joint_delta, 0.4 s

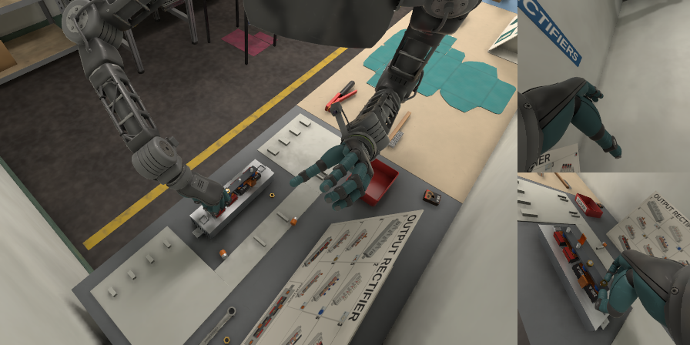R joints 43 53 -78 103 90 -47 -62, 384 -142 69, 1 1 -100, -11 99 0, 8, tips 18 32 106, 18 65 109, 6 43 74, -10 40 66. L joints -25 3 -15 134 35 -1 4, 459 93 394, 77 -61 -15, -50 -44 -75, 96, tips 15 12 123, 21 -106 124, 4 -106 125, -13 -107 122. Torso joints 485. Base. Camera 746 87 805, -56 -16 -81, -30 95 3

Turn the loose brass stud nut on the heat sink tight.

R508493474524465519548499t499500500i500497499m500500500r500500500 L497502500501500502500500m500500500 B500500500
